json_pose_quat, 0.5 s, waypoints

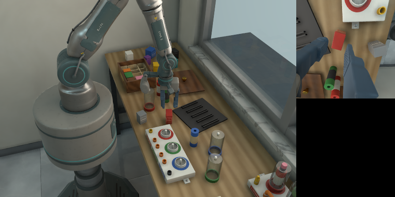R 412 63 104, -1 -1 -100, -99 11 1, 41. Base. Camera 249 -1014 1000, 6 78 -62, 100 -9 -1
{"arm": {"position": [0.412, 0.063, 0.104], "rotation": [0.005, 0.667, -0.745, -0.001], "gripper": 0.041}, "base": [0.000, 0.000, 0.000]}

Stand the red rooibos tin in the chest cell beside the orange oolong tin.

{"arm": {"position": [0.418, 0.062, 0.057], "rotation": [0.006, 0.667, -0.745, -0.001]}}
